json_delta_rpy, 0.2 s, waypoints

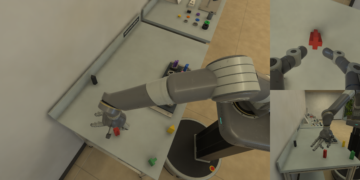R 659 169 125, 1 0 -100, 100 -8 1, 32, tips 0 -29 175, 30 122 159, 0 26 178, -30 124 157. Base. Camera 537 410 927, 7 -52 -85, -98 -19 3

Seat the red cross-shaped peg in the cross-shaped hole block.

{"arm": {"position": {"x": 1.5, "y": 5.5, "z": -28.5}, "rotation": {"roll": -0.2, "pitch": 0.0, "yaw": -0.7}, "grip": 0.30, "thumb": {"thumb_x": 0.0, "thumb_y": -7.0, "thumb_z": 0.0}, "index": {"index_x": 0.0, "index_y": 3.3, "index_z": -3.2}, "middle": {"middle_x": 0.0, "middle_y": 7.0, "middle_z": 0.0}, "ring": {"ring_x": 0.0, "ring_y": -0.8, "ring_z": 0.3}}}
